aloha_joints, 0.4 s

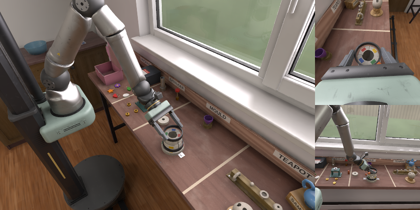R joints 41 33 -2 130 -133 41 -14, 352 -434 96, 15 -79 -59, -98 -18 0, 80. Torso joints 494. Base. Camera 19 -872 689, 40 66 -63, 83 -56 -5
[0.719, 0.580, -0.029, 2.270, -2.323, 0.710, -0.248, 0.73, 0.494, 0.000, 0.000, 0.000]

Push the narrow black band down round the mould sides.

[0.729, 0.636, -0.018, 2.262, -2.359, 0.746, -0.201, 0.64, 0.494, 0.000, 0.000, 0.000]
